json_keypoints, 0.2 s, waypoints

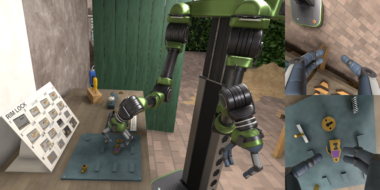R 563 -1 32, 3 -2 -100, -76 65 -3, 46, tips 0 -32 129, 12 31 131, -12 31 131. L 324 469 182, 0 0 -100, -5 100 0, 43, tips 0 31 145, 12 -29 146, -12 -30 146. Base. Camera 859 735 616, -47 -80 -37, -87 48 6
{"right": {"points": [559.5, 0.8, 151.9, 587.4, -22.6, 33.0, 537.6, 20.1, 31.0], "thumb": [0.0, -31.7, 129.4], "index": [11.5, 30.8, 130.5], "middle": [-11.5, 31.1, 130.7]}, "left": {"points": [324.3, 469.2, 302.2, 322.7, 500.2, 182.1, 326.0, 437.2, 182.3], "thumb": [0.0, 30.8, 145.4], "index": [11.5, -29.2, 146.2], "middle": [-11.5, -29.5, 146.3]}, "base": [0.0, 0.0, 0.000]}

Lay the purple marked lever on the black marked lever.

{"right": {"points": [554.9, 3.5, 153.6, 582.4, -19.8, 34.6, 532.6, 23.0, 32.8], "thumb": [0.0, -31.2, 129.3], "index": [11.5, 31.1, 130.8], "middle": [-11.5, 30.6, 130.9]}, "left": {"points": [324.3, 469.0, 302.3, 322.8, 500.1, 182.2, 326.0, 437.2, 182.4], "thumb": [0.0, 30.6, 145.5], "index": [11.5, -29.4, 146.2], "middle": [-11.5, -28.9, 146.2]}, "base": [-0.1, 0.1, 0.000]}
